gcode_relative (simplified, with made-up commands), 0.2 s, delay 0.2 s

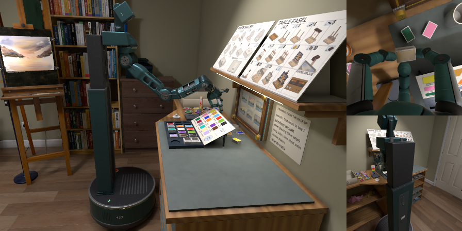R 689 -143 918, 33 -5 -94, -71 -67 -22, 39, tips 0 -27 144, 30 17 154, 19 -11 99. Base. Camera 195 -1528 1361, 12 94 -32, 99 -12 3

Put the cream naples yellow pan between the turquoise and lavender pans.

G91 G1 X-33.1 Y-27.3 Z19.4 A-4.1 B-3.2 C-2.1 S24.0
